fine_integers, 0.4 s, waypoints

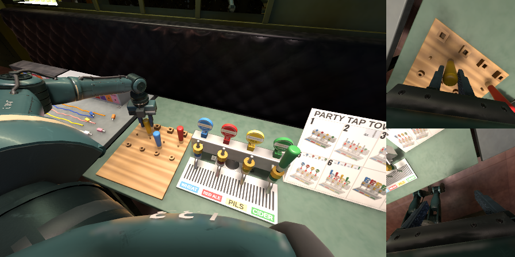R 309 -368 384, 0 0 -100, 0 -100 0, 110. L 435 502 86, 0 0 -100, 55 -83 0, 32. Base. Head 32 45. Camera 99 43 584, 60 37 -71, 52 -85 0
30930,-36796,38391,31414,9,8,11000,43515,50158,8565,-30045,-9087,7,3214,0,0,0,5512,7860

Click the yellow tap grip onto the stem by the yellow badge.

30901,-36801,38390,31413,8,7,11000,43515,50150,8918,-30042,-9097,9,113,-17,-13,-1,5499,7860
